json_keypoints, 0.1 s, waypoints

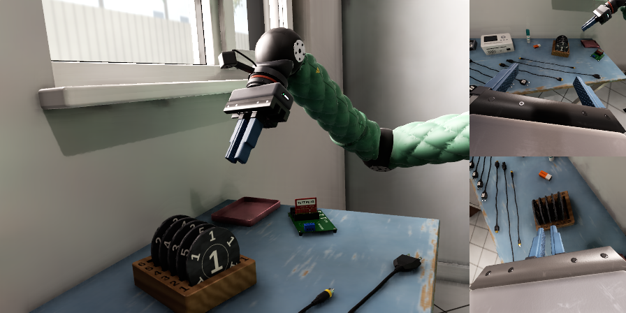R 705 -461 185, 53 34 -78, 46 -89 -7, 12. L 654 35 262, 47 -79 -40, -88 -47 -10, 110. Camera 863 120 292, -25 -95 -18, -96 27 -7
{"right": {"points": [641.4, -501.0, 277.8, 697.8, -446.3, 185.7, 712.7, -474.9, 183.5]}, "left": {"points": [597.9, 129.2, 310.5, 597.2, 4.1, 256.1, 711.1, 65.4, 268.8]}}

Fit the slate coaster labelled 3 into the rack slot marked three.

{"done": true}
